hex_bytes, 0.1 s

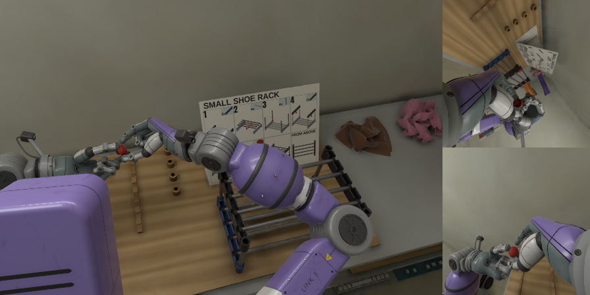R -194 566 454, -88 42 -23, -26 0 97, 22, tips 14 22 124, 15 73 126, 6 43 74, -10 40 66. L -209 573 451, 87 -43 23, -41 -90 -11, 9, tips 16 -30 124, 16 -64 125, 7 -45 63, -10 -43 56. Base. Camera 982, 2 77 63, 100 -3 0

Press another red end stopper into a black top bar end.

800800800800800800C9380680D8068017E8800800800800800800800800800800800800800FFF800800800800800800800800800800800800800800800
